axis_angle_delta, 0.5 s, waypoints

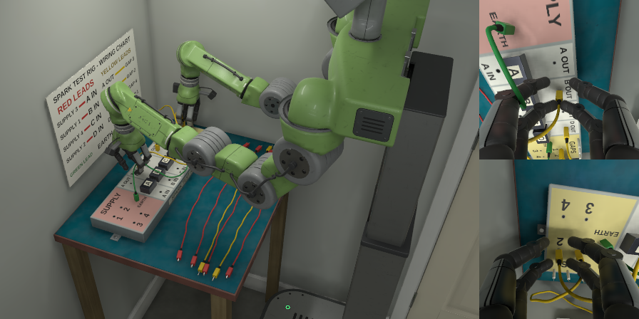R 588 -247 80, 9 2 -100, -15 99 1, 25, tips 18 -20 147, 18 20 147, -18 18 147, -18 -17 146. L 633 26 81, -2 -9 -100, 99 -17 0, 26, tips 18 21 146, 18 -21 147, -18 -8 143, -18 9 143. Base. Camera -69 1014 1092, 27 -72 -64, -93 -36 2

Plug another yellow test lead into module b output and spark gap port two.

right position: 0.0 0.0 0.0; rotation: 0.26 0.23 -0.94 0.1; gripper: 2.4; thumb: 0.0 0.0 0.0; index: 0.0 0.0 0.0; middle: 0.0 -2.2 -1.0; ring: 0.0 2.2 -1.0
left position: 0.0 0.0 0.2; gripper: 2.5; thumb: 0.0 0.0 0.0; index: 0.0 0.0 0.0; middle: 0.0 1.3 -0.7; ring: 0.0 -1.4 -0.7
base: 0.0 0.0 0.0
